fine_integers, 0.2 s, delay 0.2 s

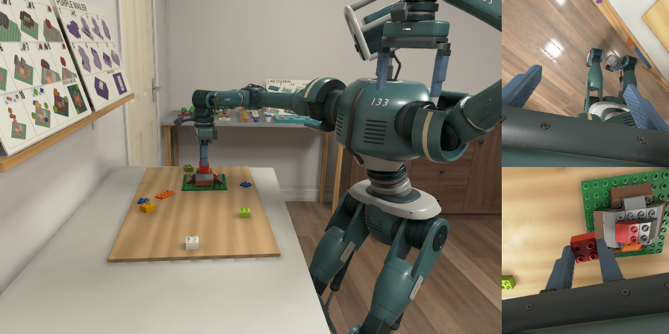R 394 -421 922, 1 0 -100, -39 -92 0, 30. L 325 273 1236, 0 0 -100, 0 -100 0, 110. Base. Camera 1038 750 1310, -56 -78 -29, -82 58 3
39440,-42104,92157,-30785,6249,-98,3034,32508,27284,123613,31404,-6,-12,11000,0,0,0

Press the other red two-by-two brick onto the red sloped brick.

35466,-48875,91531,-30454,7891,-50,1733,32516,27281,123612,31414,-6,-5,11000,1,-2,-1
